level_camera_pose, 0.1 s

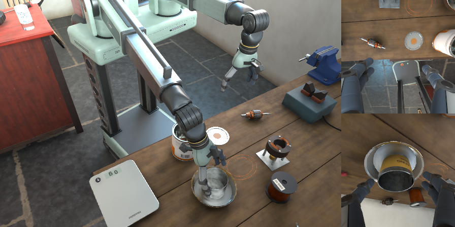R 147 694 426, 38 91 -18, 44 0 90, 104, tips 0 -61 146, 12 60 146, -12 59 147. L 255 559 732, -1 100 5, -90 1 -43, 106, tips 0 62 147, 12 -61 147, -12 -61 147. Camera 776, 1 70 72, 100 -1 0
R537673356538591482544500590104t500500500i500500500m500500500 L564640433499600505410501457106t500500500i500500500m500500500

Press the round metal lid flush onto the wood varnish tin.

R530662354538590480547500588104i500499500 L557652425500600504403500476113t500504498i500497499m500497499
